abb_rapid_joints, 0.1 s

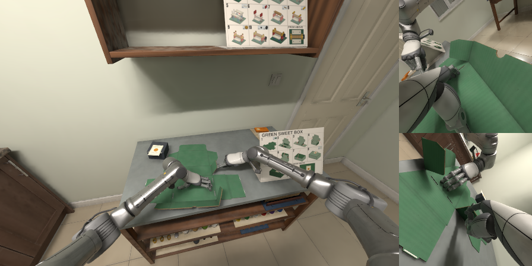R joints 41 47 -50 86 93 -41 -73, 697 -197 47, 40 14 -91, 0 99 15, 0, tips 27 86 101, 31 118 131, 5 43 70, -11 41 63. L joints 32 19 -41 91 60 -72 -43, 568 14 -5, 1 0 -100, 0 100 0, 104, tips 6 40 114, 24 -142 112, 6 -143 112, -12 -143 108. Torso joints 802. Base. Camera 141 -4 716, 81 -2 -59, -3 -100 0
T_ROB_R: MoveAbsJ [40.8,46.7,-50.0,85.9,92.8,-41.2,-73.3], vmax, fine, tool0;
T_ROB_R: g_MoveTo 0.0;
T_ROB_R: Set_thumb [27.4,85.9,101.3];
T_ROB_R: Set_index [31.0,118.3,131.0];
T_ROB_R: Set_middle [5.4,43.1,70.5];
T_ROB_R: Set_ring [-11.0,40.5,62.9];
T_ROB_L: MoveAbsJ [31.5,19.2,-41.0,91.3,59.5,-72.2,-42.7], vmax, fine, tool0;
T_ROB_L: g_MoveTo 103.7;
T_ROB_L: Set_thumb [5.7,39.6,114.3];
T_ROB_L: Set_index [24.4,-142.1,111.8];
T_ROB_L: Set_middle [6.5,-142.9,112.1];
T_ROB_L: Set_ring [-11.5,-143.4,108.3];
Set_torso [801.8];
Set_base [0.0,0.0,0.0];

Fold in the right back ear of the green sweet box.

T_ROB_R: MoveAbsJ [43.3,44.1,-51.7,84.9,91.6,-42.6,-69.2], vmax, fine, tool0;
T_ROB_R: Set_thumb [27.8,85.5,101.6];
T_ROB_R: Set_index [31.0,118.8,130.8];
T_ROB_R: Set_middle [6.3,42.9,69.9];
T_ROB_R: Set_ring [-10.9,40.6,62.8];
T_ROB_L: MoveAbsJ [31.3,19.0,-41.0,90.1,60.3,-71.8,-43.7], vmax, fine, tool0;
T_ROB_L: Set_thumb [5.7,33.6,119.3];
T_ROB_L: Set_index [24.5,-142.0,111.8];
T_ROB_L: Set_middle [6.8,-137.2,116.1];
T_ROB_L: Set_ring [-11.5,-143.6,108.0];
Set_torso [800.0];
Set_base [-0.1,0.0,0.0];
